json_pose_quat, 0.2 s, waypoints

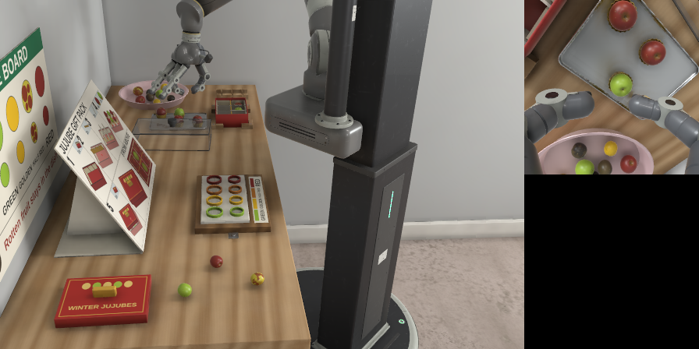R 627 6 96, 1 12 -99, 8 99 13, 32, tips 0 -29 158, 30 124 157, 0 26 160, -30 124 157. Base. Camera -710 1179 738, 57 -67 -47, -75 -66 2
{"arm": {"position": [0.627, 0.006, 0.096], "rotation": [0.002, 0.040, 0.997, 0.063], "gripper": 0.032, "thumb": [0.000, -0.029, 0.158], "index": [0.030, 0.124, 0.157], "middle": [0.000, 0.026, 0.160], "ring": [-0.030, 0.124, 0.157]}, "base": [0.000, 0.000, 0.000]}

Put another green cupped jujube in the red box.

{"arm": {"position": [0.638, 0.016, 0.091], "rotation": [0.006, 0.084, 0.994, 0.064], "index": [0.030, 0.125, 0.156], "middle": [0.000, 0.027, 0.160]}}
